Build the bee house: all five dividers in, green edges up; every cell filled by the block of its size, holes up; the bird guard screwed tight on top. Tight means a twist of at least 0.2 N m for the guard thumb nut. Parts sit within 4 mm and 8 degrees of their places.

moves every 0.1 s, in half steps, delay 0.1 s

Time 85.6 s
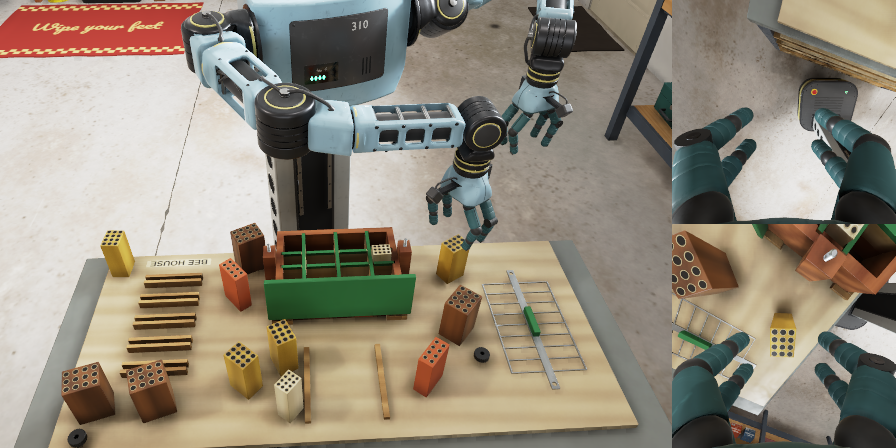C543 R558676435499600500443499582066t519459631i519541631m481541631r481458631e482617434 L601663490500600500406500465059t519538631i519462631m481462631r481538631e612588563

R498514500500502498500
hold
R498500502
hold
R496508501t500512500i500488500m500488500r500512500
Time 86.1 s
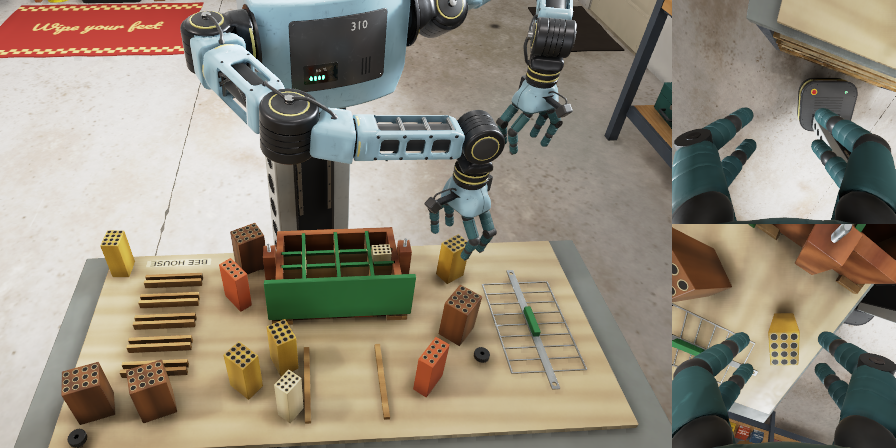C543 R559681435500600500446500584066t519459631i519541631m481541631r481458631e482620434 L601663490500600500406500465059t519538631i519462631m481462631r481538631e611588563

R494520501
R494528501t500512500i500488500m500488500r500512500
R496524501t500510500i500488500m500488500r500512500
R498516500t500508499i500488498m500489498r500512498
Rt500504500i500496500m500496500r500504500
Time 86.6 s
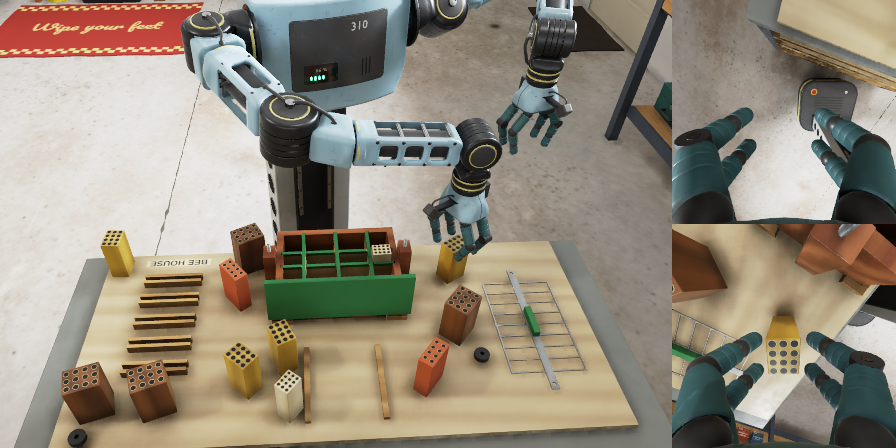C543 R558685435500600500446500584039t519473631i519528631m481528631r481471631e482622435 L601663490500600500406500465059t519538631i519462631m481462631r481538631e612588563

Rt500508498i500488497m500489497r500512497
Rt500513496i500481494m500481494r500519494
R496498503t500514495i500479492m500479493r500521492
R496496503t500512496i500481493m500482494r500518494
R496486503t500510497i500483494m500484495r500516495
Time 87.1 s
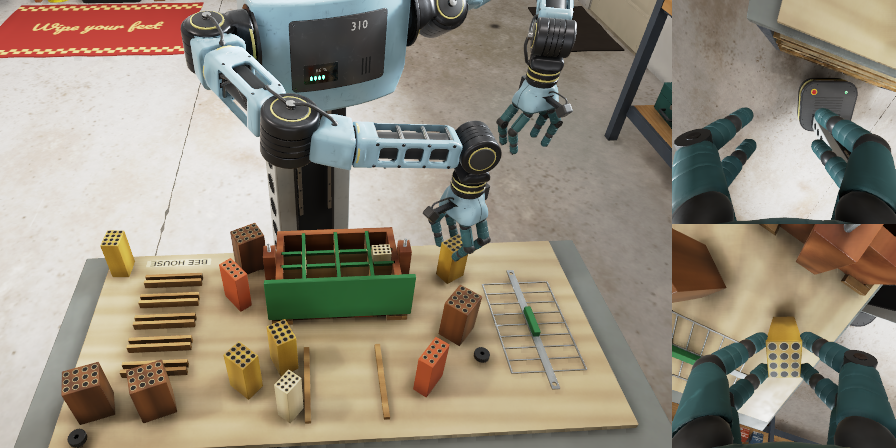C543 R558686435500600500446500584028t519478630i519522631m481523630r481478631e482622435 L601663490500600500406500465059t519538631i519462631m481462631r481538631e612588563

R498470500i500484494m500485495r500515495
R498446500t500509497i500485495r500514495
R498418500t500509498m500486496
R492394502502486500500r500514496
R482376504504464499500
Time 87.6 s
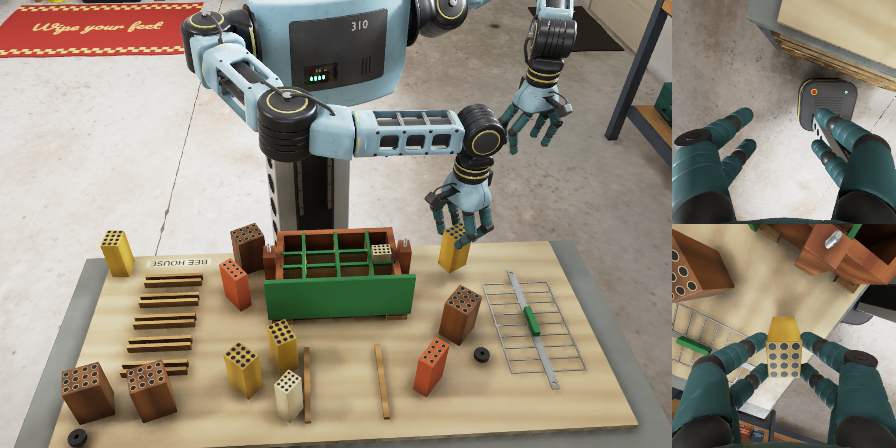C543 R558676435500600500446500584029t519478630i519523631m481523631r481478631e482618434 L601663490500600500406500465059t519538631i519462631m481462631r481538631e611588563

R460374504506438501500
R430388506509420502500t500508498i500486496r500513496
R398418511511408504500m500487496
R374452511511402506500i500487496m500488496r500512496
R366488513509406506500
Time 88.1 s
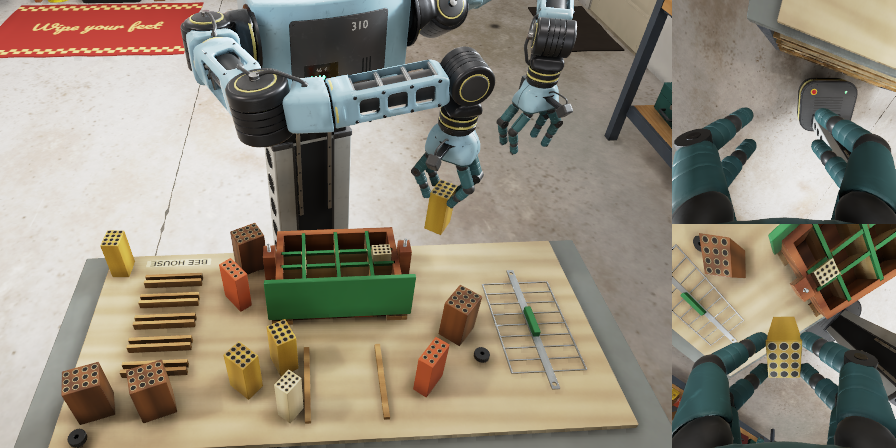C543 R546653436498600504412497547029t519478631i519523631m481523631r481478631e473608429 L601663490500600500406500465059t519538631i519462631m481462631r481538631e612588563

R374516511507416507500
R400536512506436507500m500488497e427508482
R436548509504458507500e453498491
R468544504503478505500
R488528502
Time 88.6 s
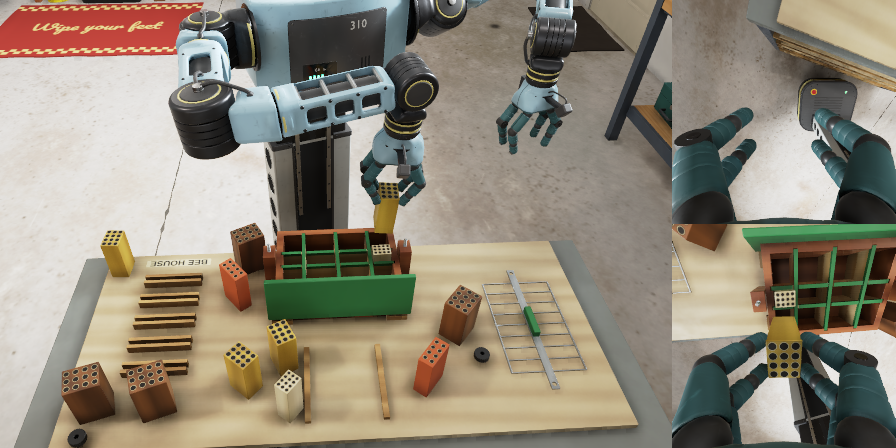C543 R525658439492600506400492498029t519478631i519523631m481523631r481478631e454609423 L601663490500600500406500465059t519538631i519462631m481462631r481538631e612588563

hold
hold
R494500501
hold
R496504501
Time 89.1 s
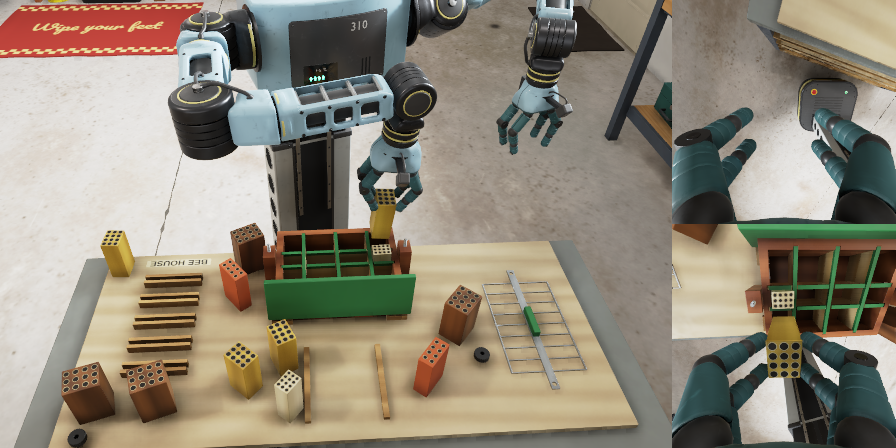C543 R524660439491599506400491496029t519478631i519523631m481523631r481478631e453609423 L601663490500600500406500465059t519538631i519462631m481462631r481538631e611588563

R498514500498498502500
R498522500
R498524500
R498520500
R496516503
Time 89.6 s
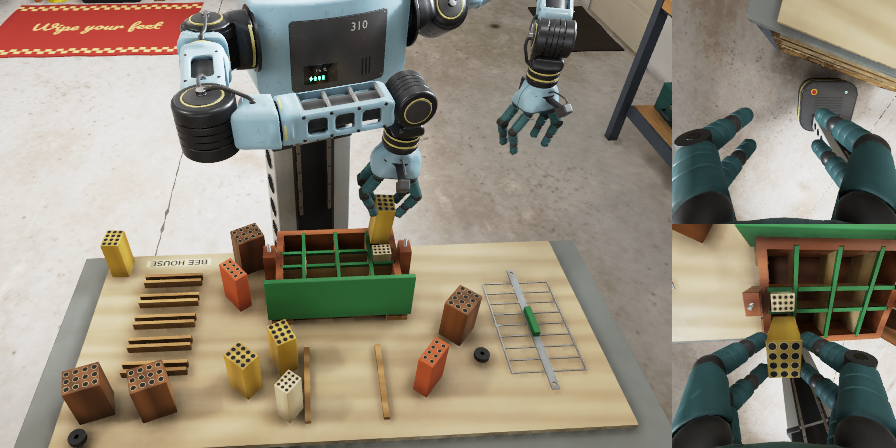C543 R524663438490599506401490495029t519478631i519523631m481523631r481478631e454611423 L601663490500600500406500465059t519538631i519462631m481462631r481538631e611588563

R498512502498500498500
R500506500497500496500
R498504498494500493500
R492506502494500489500
R487512507491500487500
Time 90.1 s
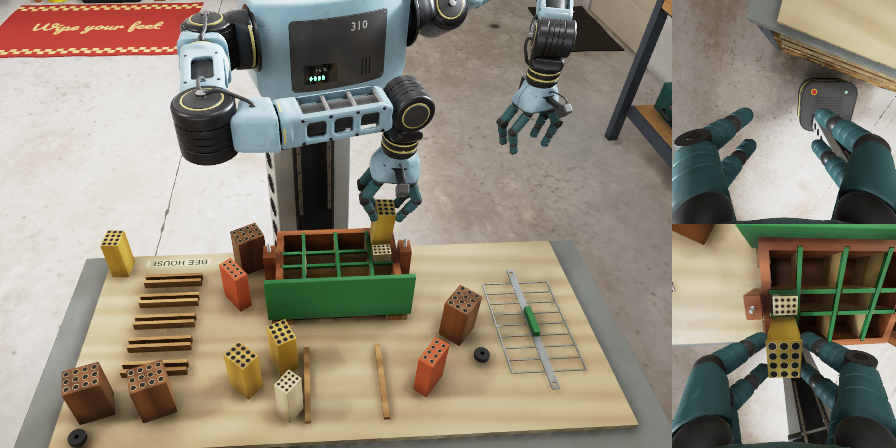C543 R524666438491600504400492495029t519478631i519523631m481523631r481478631e453612423 L601663490500600500406500465059t519538631i519462631m481462631r481538631e611588563

R484516509491500487500
R486530509494500491500
R491552506
R496568503
R498570502
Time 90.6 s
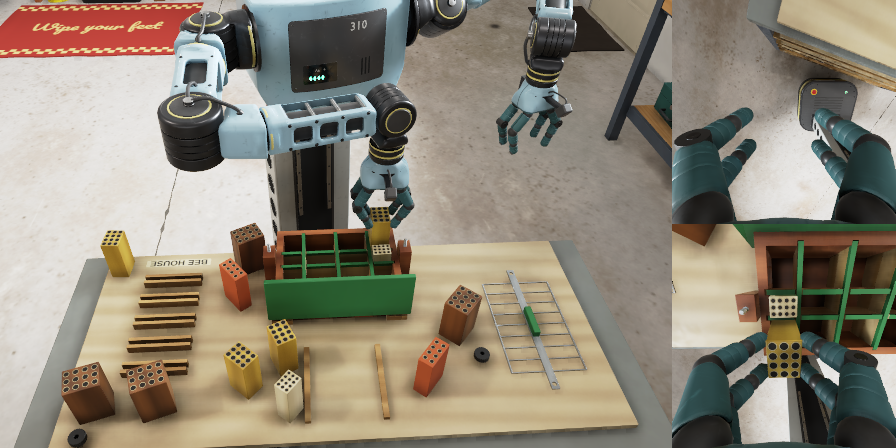C543 R522671439499600499400499495029t519478631i519523631m481523631r481478631e448614422 L601663490500600500406500465059t519538631i519462631m481462631r481538631e611588563

R498558502
R496540503
R496522503
R496510501
hold
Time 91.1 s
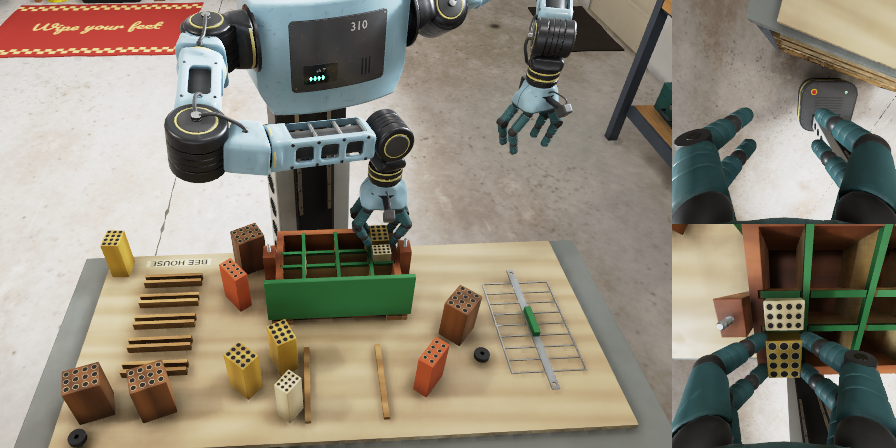C543 R522683440499600499400499495029t519478631i519523631m481523631r481478631e449620423 L601663490500600500406500465059t519538631i519462631m481462631r481538631e611588563

Rt500507498i500488496r500511497
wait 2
R498498500t500504499i500494498m500494498r500506498
R498492500t500500501i500499500m500499500r500500499
R498468500t500498500i500502500m500502500r500498500
R498440500t500496500i500504500m500504500r500496500
R496406499t500489499i500511500m500511500r500490500
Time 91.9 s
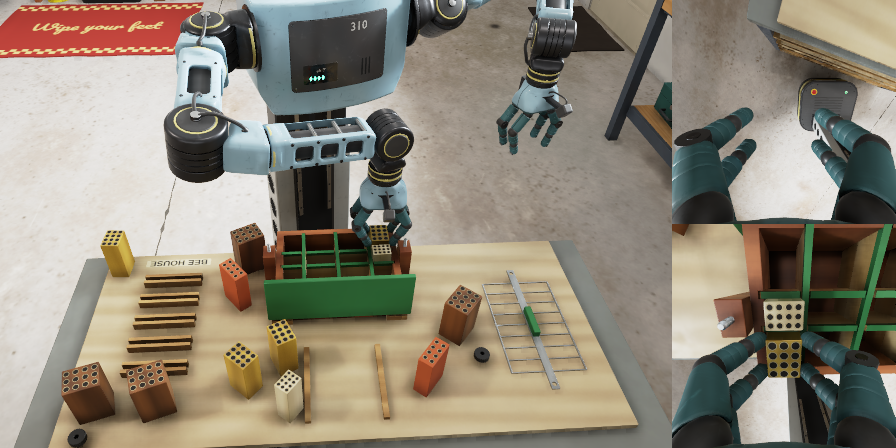C543 R522682439499600499400499495032t519476631i519524631m481524631r481476630e449619423 L601663490500600500406500465059t519538631i519462631m481462631r481538631e611589563

R492388491500504500500t500487500i500513500m500513500r500487500
R474398454500512500500i500510500
R454424413500520500500
R437456380500528500500m500502500
R430478367500532500500
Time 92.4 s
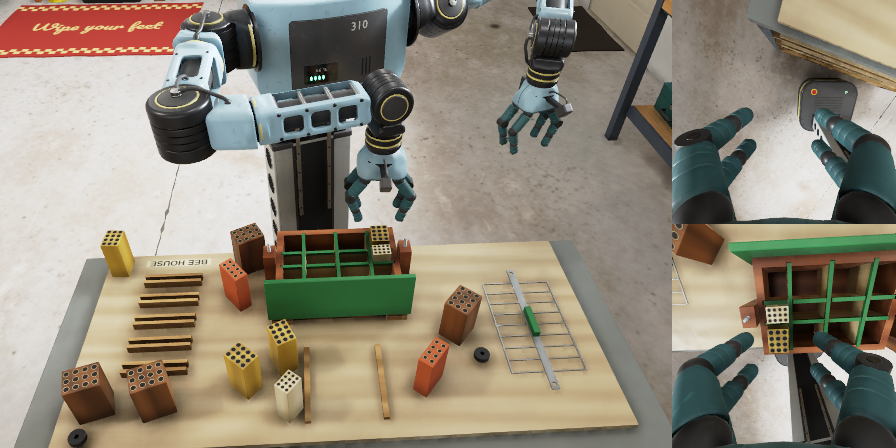C543 R519662433499600499400499501057t519463631i519537631m481537631r481463631e444610422 L601663490500600500406500465059t519538631i519462631m481462631r481538631e611588563

R429490363500536500500
R429496363500538500500
R431498363500540500500
R429500361498540500500
R429504361498540500500
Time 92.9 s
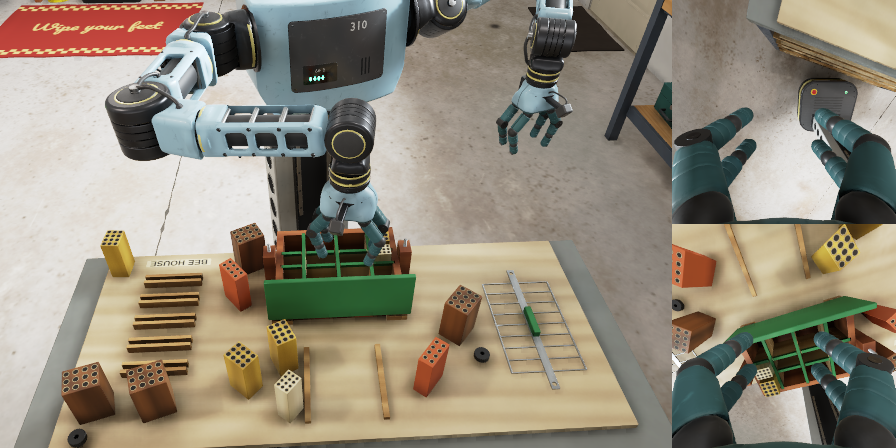C543 R506659407500600500403500524058t519462631i519537631m481537631r481463631e431610423 L601663490500600500406500465059t519538631i519462631m481462631r481538631e611588563

R429510361498538500500
R430524365498536500500
R435540372498534500500
R449570402496528501500
R464594434496522501500
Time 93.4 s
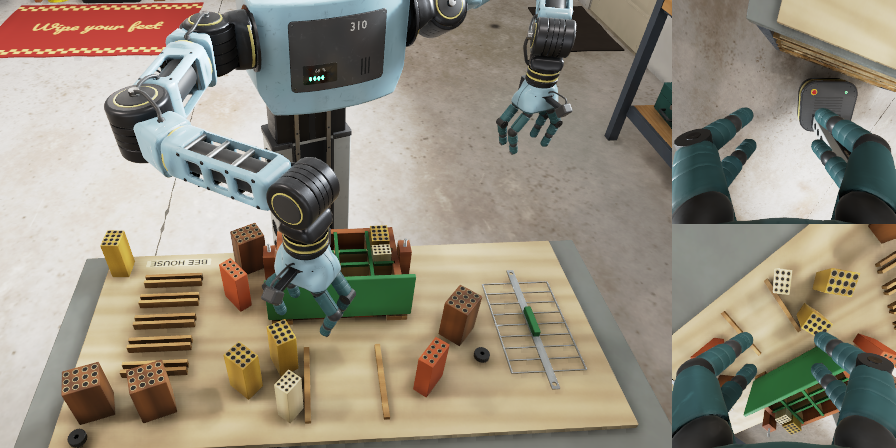C543 R490662374500600502415499553058t519462631i519537631m481537631r481463631e432611423 L601663490500600500406500465059t519538631i519462631m481462631r481538631e611588563

R481598465
R491584486
R498552498
R498526502
hold
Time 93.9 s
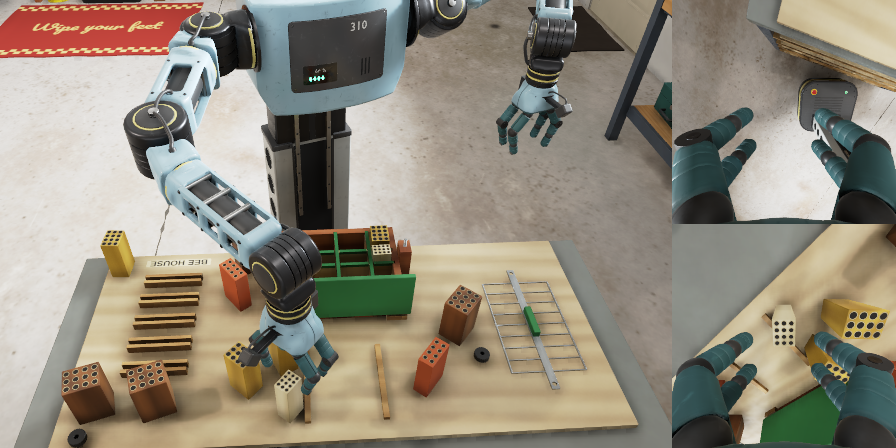C543 R485680365500600501421499561059t519462631i519537631m481537631r481462631e436618423 L601663490500600500406500465059t519538631i519462631m481462631r481538631e611588563

hold
hold
R498514502t500506500i500494500m500494500r500506500
R498528502t500512500i500488500m500488500r500512500
R497530505t500512500i500488500m500488500r500512500
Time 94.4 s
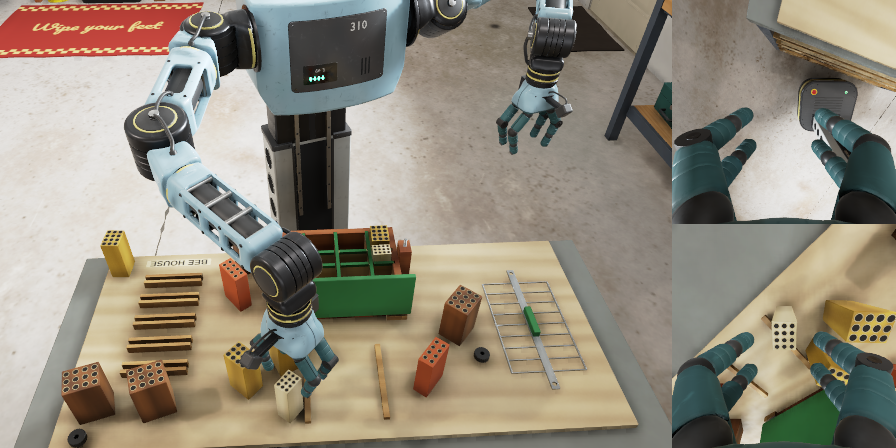C543 R485682365500600500420500561053t519465631i519535631m481535631r481465631e436619423 L601663490500600500406500465059t519538631i519462631m481462631r481538631e611588563

R496522503t500512500i500488500m500488500r500512500
R498510502t500505500i500495500m500495500r500505500
Rt500508498i500487497m500488497r500512497
Rt500504500i500496500m500496500r500503500
Ri500497501m500496501r500503501
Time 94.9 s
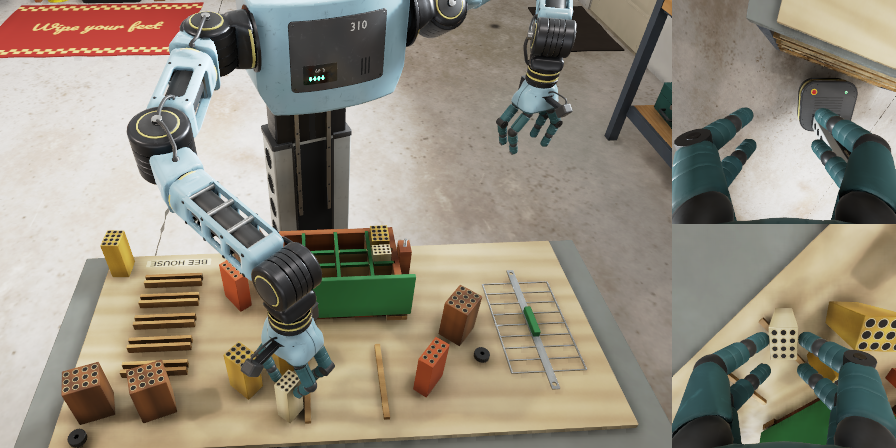C543 R485686365500600500420500561027t519478631i519522631m481522631r481478630e436621423 L601663490500600500406500465059t519538631i519462631m481462631r481538631e611588563

R498496502t500505499i500493498m500494499r500506499
R498492502t500514494i500477490m500479491r500521492
R498476502500502500500t500519491i500469484m500472485r500528486
R498456502500504500500t500514494i500476489m500483491r500516492
R498424509500512502500t500513496i500478492m500493498r500507498
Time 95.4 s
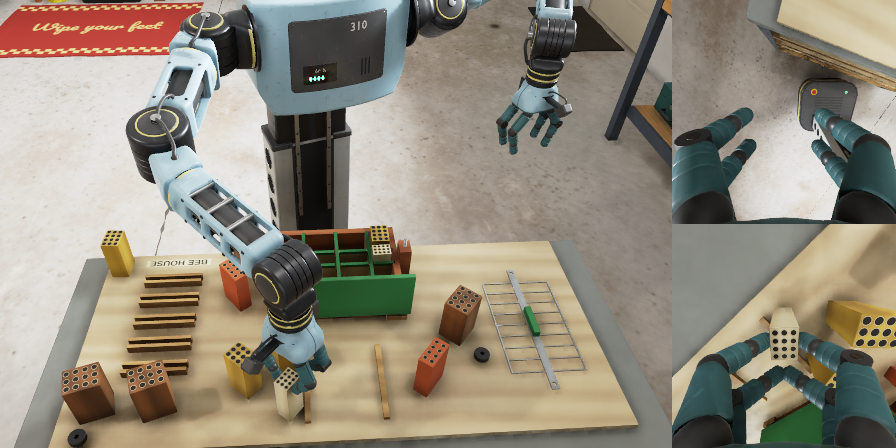C543 R485684365500600500421500561020t519482630i519518630m481505625r481494626e436620423 L601663489500600500406500465059t519538631i519462631m481462631r481538631e611588563

R498398519501522504500t500510497i500482493m500497499r500503499
R500378541501534506500t500509498i500484495m500499500r500501500e476444501
R501374567501544506500t500507499i500487496m500501501r500499501e466442505
R502390598502550508500t500506499i500490497m500503502r500497502
R503416624504554509500t500505499i500492498m500505502r500495502
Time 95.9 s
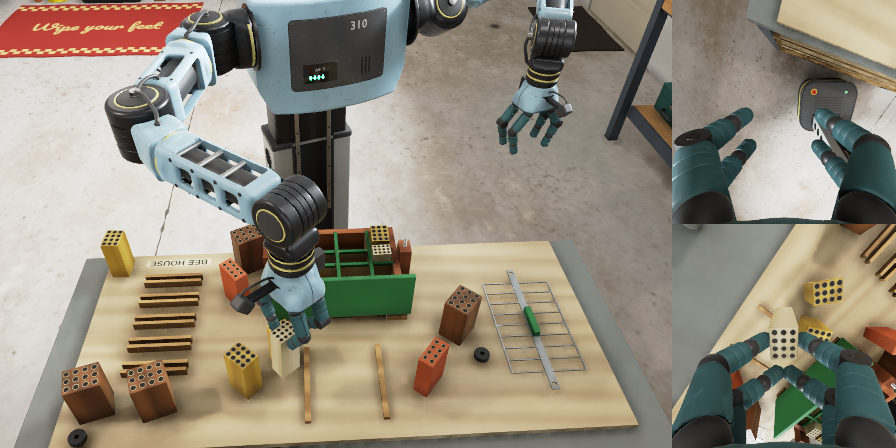C543 R486661373497600500436498577021t519481631i519519631m481507627r481492627e431611423 L601663490500600500406500465059t519538631i519462631m481462631r481538631e611588563

R502446642506556509500t500504499i500494498m500506502r500494502
R502472653508556509500t500503499i500495499m500506502r500494502
R503492656510556508500t500502500i500496499m500505502r500495502
R503508656510552508500i500496499m500504501r500496501
R501526647509546506500i500497499m500503501r500497501
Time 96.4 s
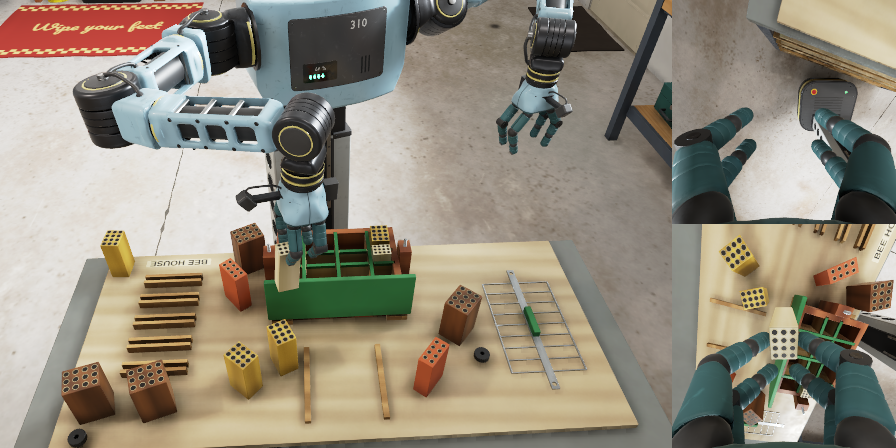C543 R487652400493600504468494595022t519481631i519519631m481513630r481486630e420607427 L601663490500600500406500465059t519538631i519462631m481462631r481538631e612588563

R502540630509540506500t500502499m500503500r500497500e485512505
R500552592507528505500e491514504 Le500508502
R499556553507518503500t500501499i500497499m500502500
R499542523t500502499i500495499m500499500r500501500
Rt500506498i500491497m500494498r500506498
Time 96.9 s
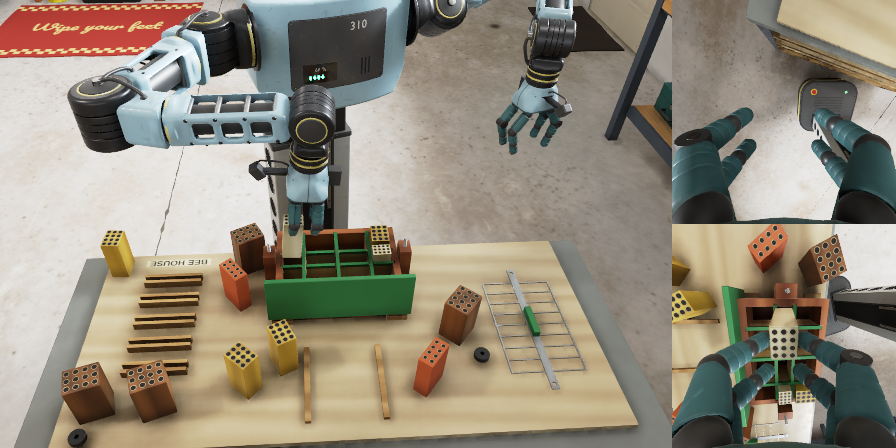C543 R488662425490599510495489599023t519480631i519520631m481517630r481482630e417610428 L601663490500600500406500465059t519538631i519462631m481462631r481538631e612588563

Rt500509498i500487496m500490497r500510497
Ri500487496m500491497r500509497
R498500502t500507498i500488496m500495498r500505498
Rt500505498i500490497m500501500r500499500
Rt500504499i500493498m500504502r500495502
R498500500t500503499i500494498m500506502r500494502
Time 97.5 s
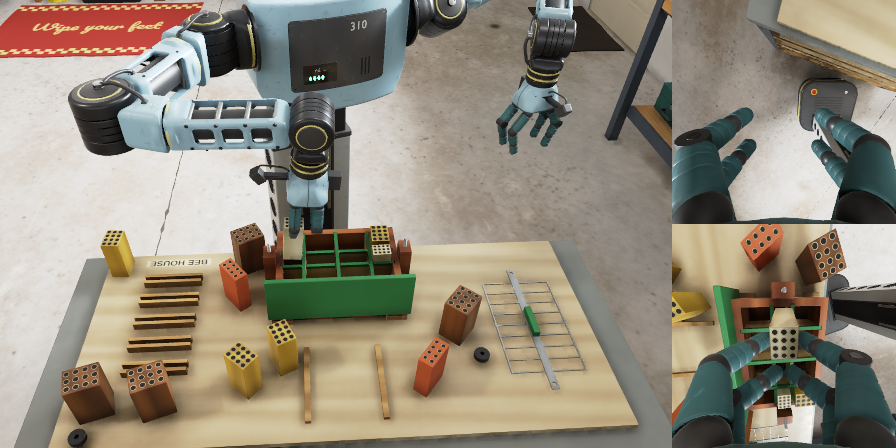C543 R488663425491599511496488599021t519482631i519519631m481508627r481491627e417611428 L601663490500600500406500465059t519538631i519462631m481462631r481538631e612589563

Rt500502499i500495498m500506502r500494502
R498500500i500496499
Rr500497501
Rt500505499i500492498m500498500r500502500
Rt500508498i500488496m500493498r500507498
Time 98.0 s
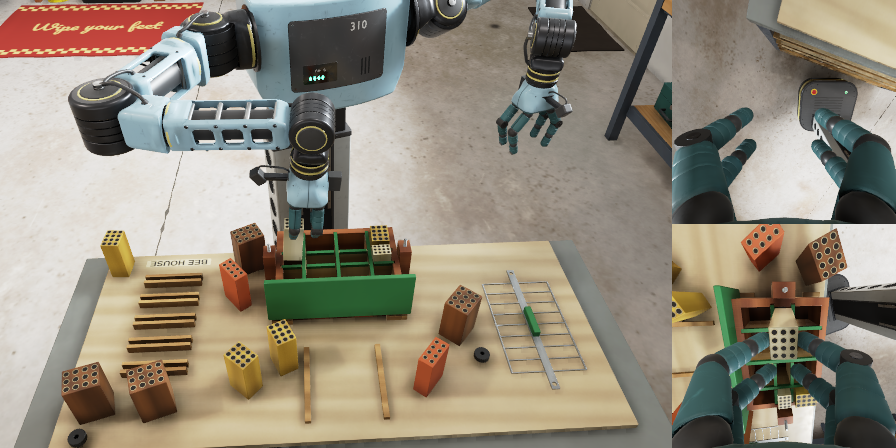C543 R488664425491599511496488599022t519480631i519519631m481515630r481484630e417611428 L601663490500600500406500465059t519538631i519462631m481462631r481538631e612589563

Ri500487496
R498502502t500507498i500489496m500496498r500504498
R498508502501500504500t500505499i500491497m500501500r500499500
R498512502t500503499i500493498m500504501r500496501
R498514502503500504500i500495499m500505502r500495502
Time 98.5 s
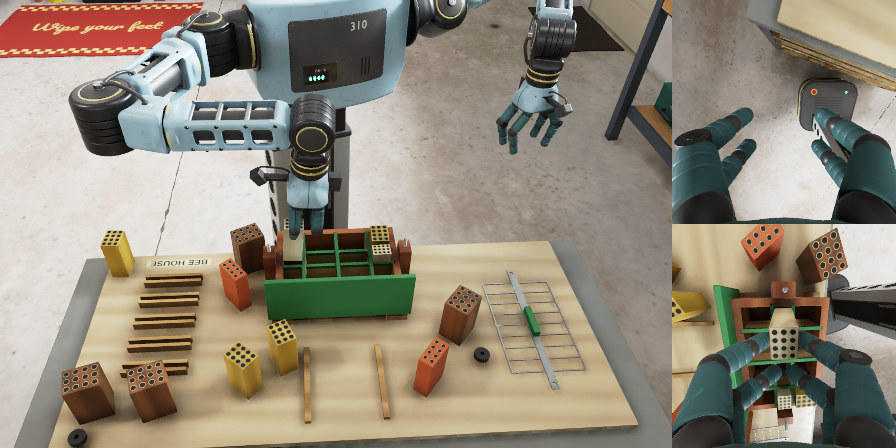C543 R488664425490599511496488599021t519481631i519519631m481509628r481490628e417611428 L601663490500600500406500465059t519538631i519462631m481462631r481538631e612589563

R498510500500500500500t500502500i500496499m500505502r500495502
R500506500498500498500
R498504502493500493500t500503499i500495498
R494504509487500488500t500503499
R488508513485500487500i500496499m500501500r500499500
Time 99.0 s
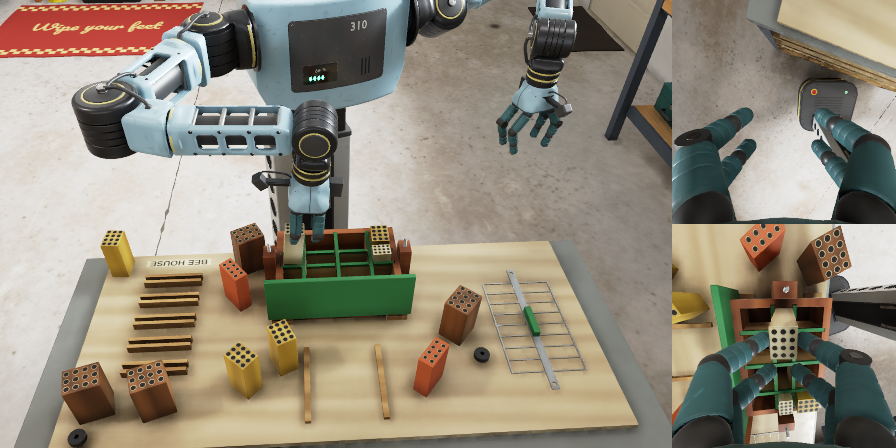C543 R488666425490599511496489599022t519480631i519519631m481515630r481484630e417612428 L601663490500600500406500465059t519538631i519462631m481462631r481538631e612589563

R485514515485500487500
R486530513490500490500t500503499i500495499m500499500r500501500
R492552510t500504499i500494498r500502499
R497566505i500493498m500498499
R498570502
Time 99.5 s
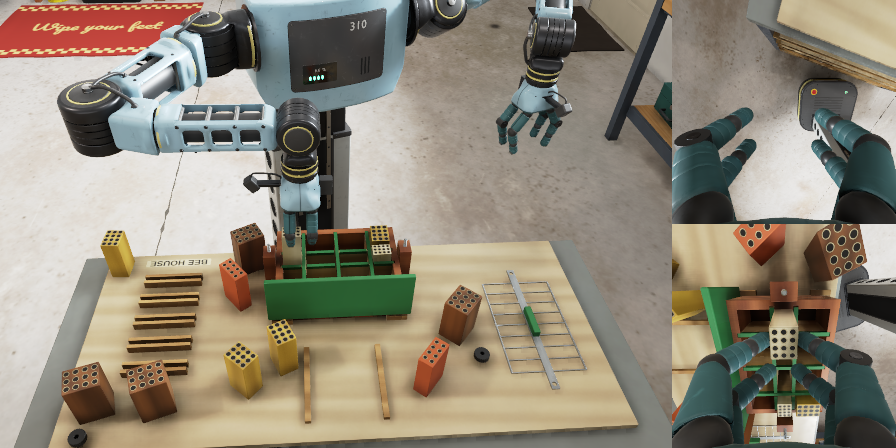C543 R486671427498600502495498600022t519481631i519519631m481515630r481484630e411614431 L601663490500600500406500465059t519538631i519462631m481462631r481538631e612589563

R498558500i500494498
R498542502
R496522503m500501500
R498510502
Ri500493498m500500501
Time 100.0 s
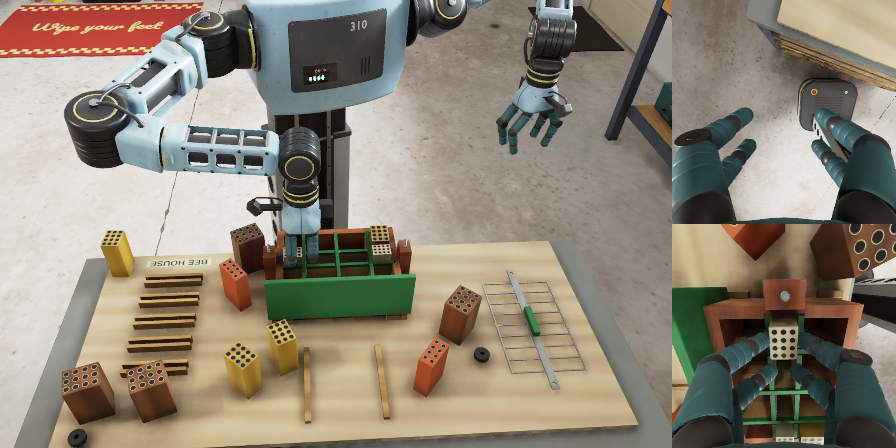C543 R486683427498600502495498600022t519481631i519519631m481513629r481485629e411618431 L601663490500600500406500465059t519538631i519462631m481462631r481538631e612589563

Rt500504499m500499500r500501500
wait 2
R498498500t500502499i500496499
R498492500t500499500i500501500m500501500r500499500
R498470500498502500500t500498500i500502500m500503500r500497500
R494444501498508500500t500496500i500504500m500505500r500495500
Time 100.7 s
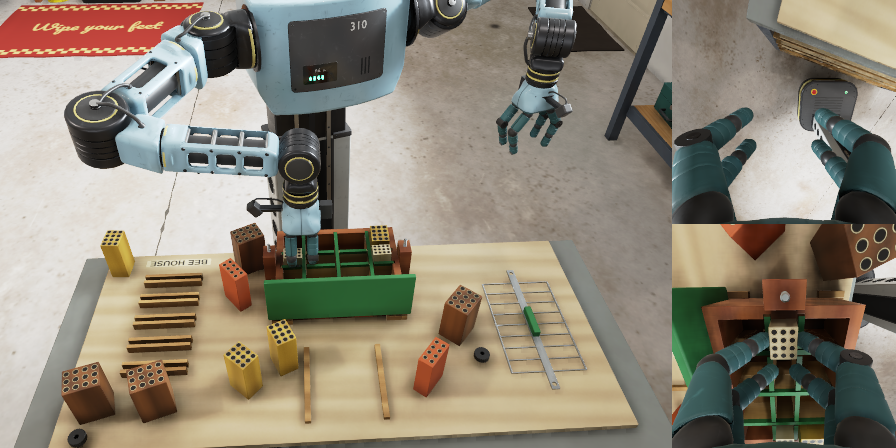C543 R486683427498600502495498600023t519480631i519519631m481513629r481486629e411619431 L601663490500600500406500465059t519538631i519462631m481462631r481538631e612589563

R481416498500528500500t500490500i500510500m500513501r500488501e477462509
R460402494500550498500t500484500i500517500m500521501r500480501
R423412483500574498500i500514500r500482501
R391438475500588498500m500513501
R369476468500596500500
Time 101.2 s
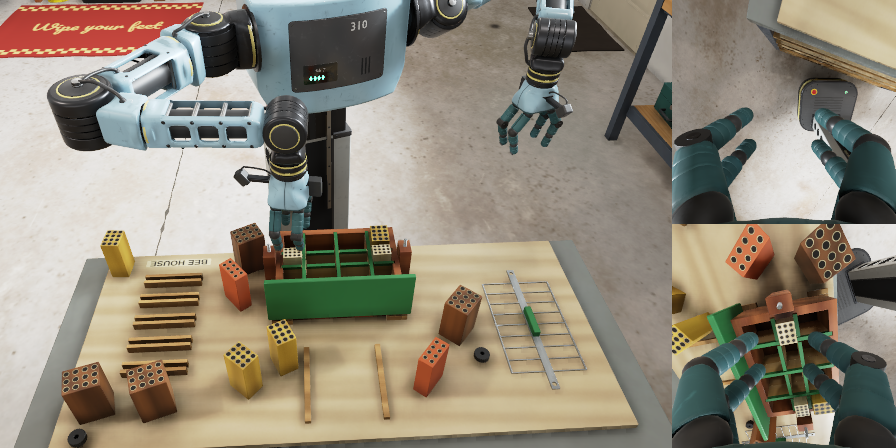C543 R482669426499600501514499599048t519467631i519531631m481528631r481472630e404612435 L601663490500600500406500465059t519538631i519462631m481462631r481538631e612589563

R365510468500592500500r500497500
R393550475500574502500
R429580484498552502500
R466588493498528502500
R485578499
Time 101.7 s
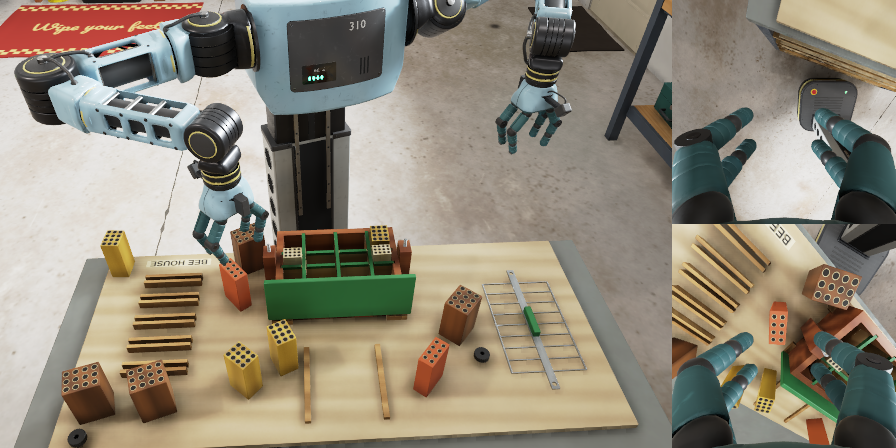C543 R456670420501600501572499569058t519463631i519537631m481537631r481463631e387613452 L600663490500600500406500465059t519538631i519462631m481462631r481538631e612589563

R495550503
hold
hold
hold
hold
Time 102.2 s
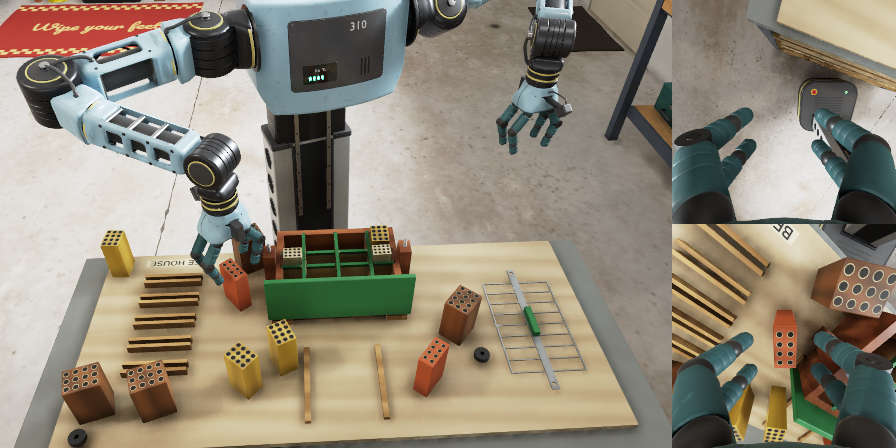C543 R455681419500600500576500565058t519463631i519537631m481537631r481463631e387614453 L601663490500600500406500465059t519538631i519462631m481462631r481538631e612589563

R498514502t500506500i500494500m500494500r500506501
R499526504t500512500i500488500m500488500r500512501
R499530506500502500500t500512500i500488500m500488500r500512500
R499522504t500512500i500488500m500488500r500512500
Rt500503499i500495499m500494499r500506499
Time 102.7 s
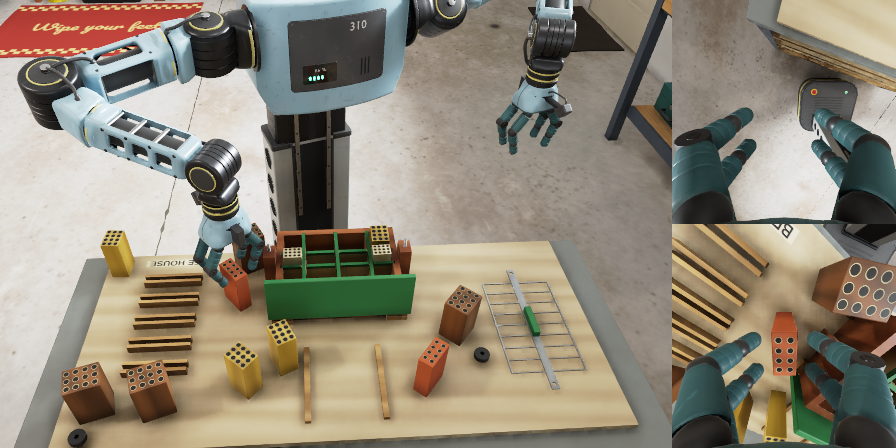C543 R455684420500600500576500565044t519470631i519530631m481530631r481470631e387615453 L601663490500600500406500465059t519538631i519462631m481462631r481538631e612589563

Rt500513496i500480494m500480494r500520494
Rt500504499i500494498m500494498r500505498
R500498502t500513496i500480493m500480493r500519493
R500496502t500521492i500470485m500469484r500531484
R500492502t500523490i500467482m500466481r500534481
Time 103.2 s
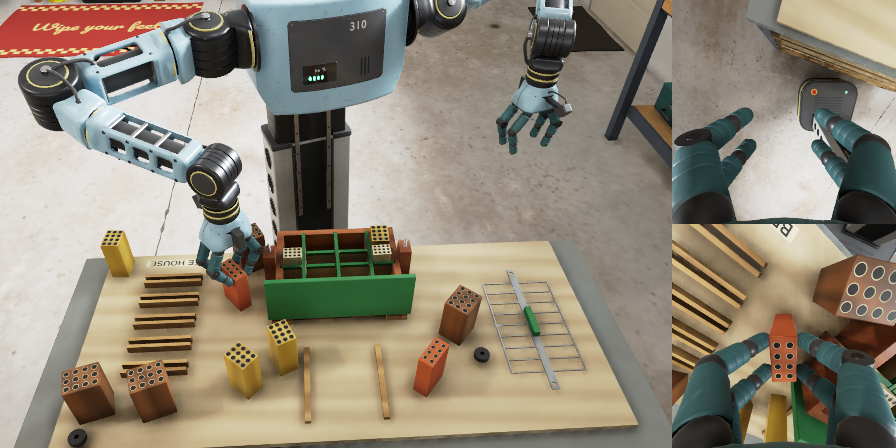C543 R454686420500600500576500565021t519481630i519518630m481519630r481481630e387615453 L601663490500600500406500465059t519538631i519462631m481462631r481538631e612589563

R498476502t500521491i500470484m500469483r500532483
R498452502t500519492i500472485m500471485r500529485
R498420502t500517493i500473487m500473487r500527487
R502390502500496500500i500475488m500474488r500526488
R515366503504478499500t500516493m500475488r500525488
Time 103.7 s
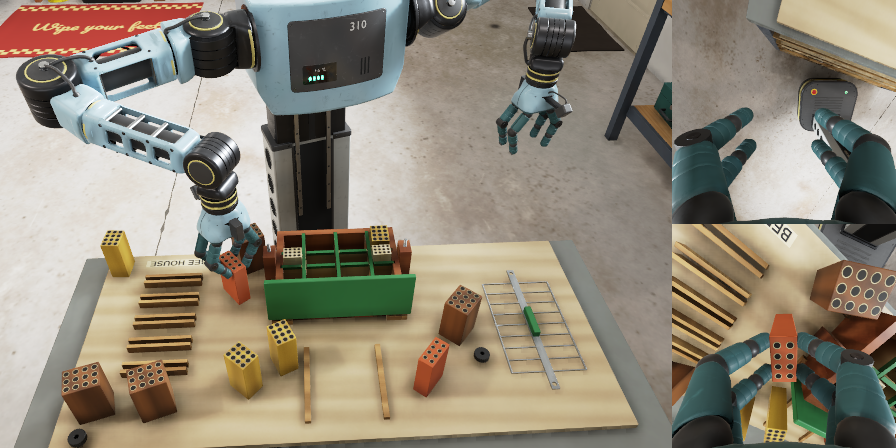C543 R454681420500600500576500564019t519482630i519518630m481518630r481482630e386614454 L601663489500600500406500465059t519538631i519462631m481462631r481538631e612589563

R531358504506458499500t500515494i500476489e524470467 Le500498500
R567374509510438498500m500476489r500524489
R603402514510426500500
R635442520512418500500
R652476524513416502500
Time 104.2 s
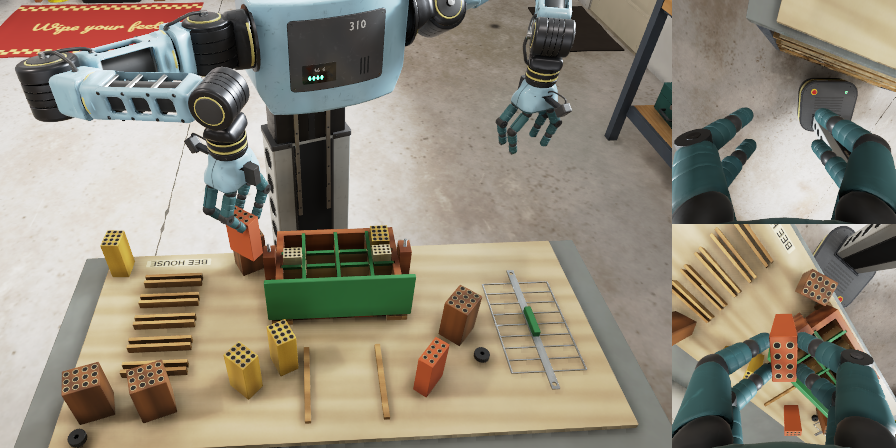C543 R464652421500600504553496585020t519482630i519518630m481518630r481482630e393608445 L600663490500600500406500465059t519538631i519462631m481462631r481538631e612589563

R648510525513422502500
R629536523508434500500
R587554517506452499500
R547560511502472498500
R516544507502486498500
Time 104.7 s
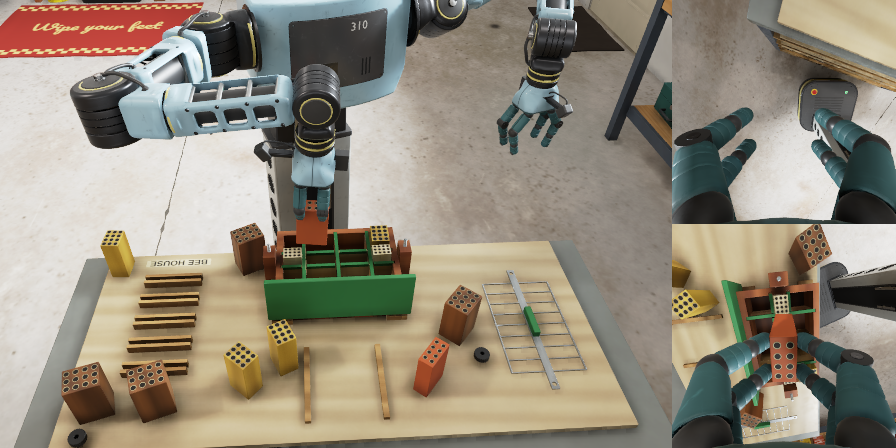C543 R493654425494599511502489599020t519482630i519518630m481518630r481482630e420608427 L601663489500600500406500465059t519538631i519462631m481462631r481538631e611588563

hold
R498506500
hold
hold
R498508500498500500500
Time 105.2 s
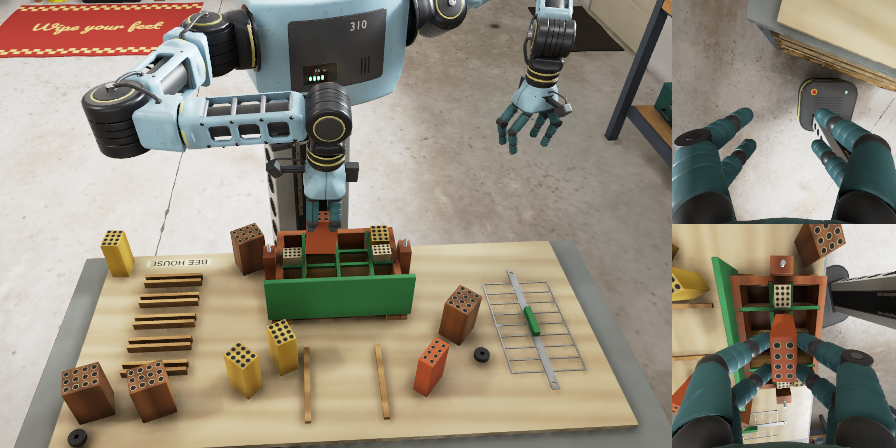C543 R495660425494599512496488599020t519482630i519518630m481518630r481482630e423610426 L601663490500600500406500465059t519538631i519462631m481462631r481538631e611588563

R496518501498502502500
R496524501
R496524501
R498520500
R498514502
